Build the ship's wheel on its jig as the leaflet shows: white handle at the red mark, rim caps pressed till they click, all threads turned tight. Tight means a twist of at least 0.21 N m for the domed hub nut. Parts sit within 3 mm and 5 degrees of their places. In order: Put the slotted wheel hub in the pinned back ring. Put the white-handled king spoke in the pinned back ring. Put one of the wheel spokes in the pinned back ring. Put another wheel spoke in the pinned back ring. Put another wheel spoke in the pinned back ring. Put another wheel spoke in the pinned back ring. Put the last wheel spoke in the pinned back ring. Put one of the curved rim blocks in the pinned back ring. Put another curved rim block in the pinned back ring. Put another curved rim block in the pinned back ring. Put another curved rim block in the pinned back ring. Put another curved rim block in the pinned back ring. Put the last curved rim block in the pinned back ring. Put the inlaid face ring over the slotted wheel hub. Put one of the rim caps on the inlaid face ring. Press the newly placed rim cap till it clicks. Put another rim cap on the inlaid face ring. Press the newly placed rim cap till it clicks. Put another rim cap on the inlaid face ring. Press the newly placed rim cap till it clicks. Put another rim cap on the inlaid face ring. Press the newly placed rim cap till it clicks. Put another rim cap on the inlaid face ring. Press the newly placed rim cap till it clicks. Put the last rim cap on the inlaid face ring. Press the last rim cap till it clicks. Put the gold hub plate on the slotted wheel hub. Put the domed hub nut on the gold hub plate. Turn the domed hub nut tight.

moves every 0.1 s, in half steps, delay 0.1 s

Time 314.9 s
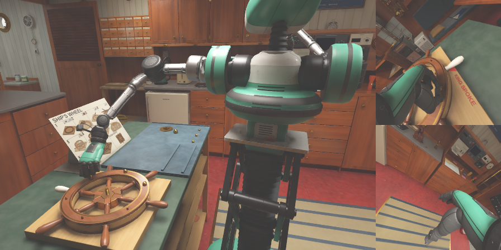C520 R637523593499600500542500591096t515488623i521606624m504606625r487607622l472604602e655521505 L402621441499600500523500597000t517460604i520450605m507456568r490460561l479460555e461526511

L508456507t501503501i499493501m500500502r500500503l500500503
L523436530t500512502i497484502m500500502r500500504e522442538
L547438557t500513502i498484502m500500505e535428552
L565464581i498490502m500500502r500500502l500500502
L575490595m500500504r500500502
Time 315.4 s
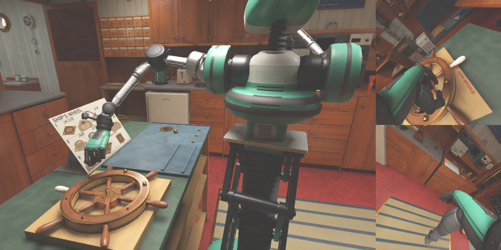C520 R636523593500600500542500591096t515488623i521606624m504606625r487607622l472604602e655521505 L409610449499600500523500597010t517471606i518435607m506456572r490460564l478460557e465515518

L577502601t500502500r500500502l500500502
L579506601
L579508601
L579506601
L581504602l501501500
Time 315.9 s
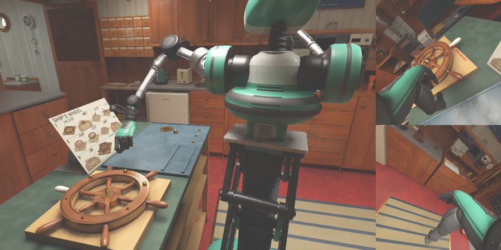C520 R636523593500600500542500591096t515488623i521606624m504606625r487607622l472604602e655521505 L430610476499600500524500597014t518473606i517433608m506456575r490460566l478460559e482504536

L581504602
L578506603501502498500e599496549
L578506603e604498542
L578506603
L579506601
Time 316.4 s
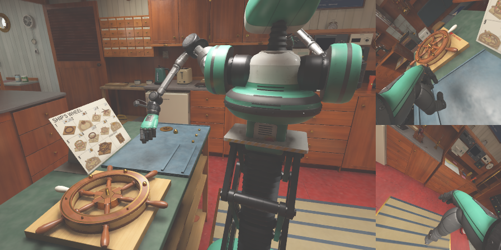C520 R636523593499600500542500591096t515488623i521606624m504606625r487607622l472604602e655521505 L452612503500600499525501597014t518473606i517433608m506456575r490460566l479461559e508502550

L579506601
L578504603503502499500
L578504603
L578504603
L578506603
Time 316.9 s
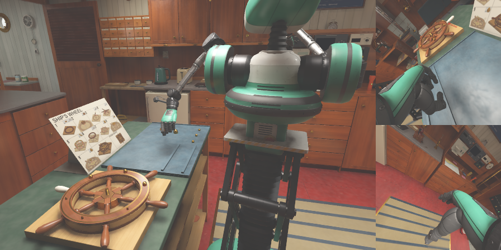C520 R636523593499600500542500591096t515488623i521606624m504606625r487607622l472604602e655521505 L473613529500600500526500597014t518473606i517433608m506456575r490460566l479461559e533502553

L580506604
L578504603501502498500
L578504603
L578504603
L577506601
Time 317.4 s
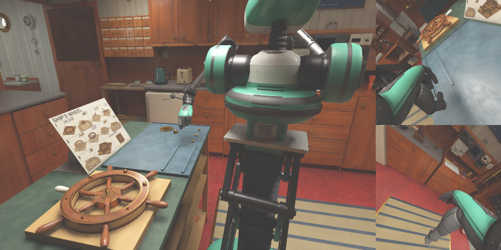C520 R636523593499600500542500591096t515488623i521606624m504606625r487607622l472604602e655521505 L494615556500600499527501596014t518473606i517433608m506456575r490460566l479461559e549505551

L574510597
L569518589
L550536569
L532554545
L513558522
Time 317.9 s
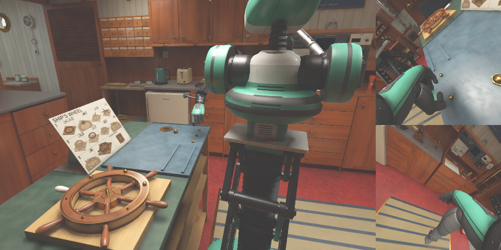C520 R636523593499600500542500591096t515488623i521606624m504606625r487607622l472604602e655521505 L512621578500600499527501596014t518473606i517433608m506456575r490460566l479461559e554515552

L503550508
L499530502
L498510499
hold
hold
